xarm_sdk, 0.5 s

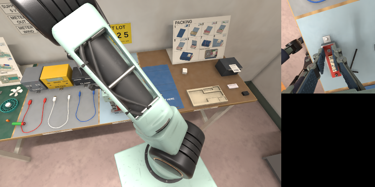R 393 118 68, 1 -1 -100, 98 -19 1, 20. Base. Camera -13 110 754, 52 -19 -83, -35 -94 0
arm.set_servo_cartesian([393.4, 117.7, 67.6, 179.6, 0.2, 79.0])
arm.set_gripper_position(123)
base.move(0.0, 0.0, 0.0)

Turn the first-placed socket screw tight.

arm.set_servo_cartesian([393.4, 119.9, 66.4, 179.3, -0.3, 103.6])
arm.set_gripper_position(104)
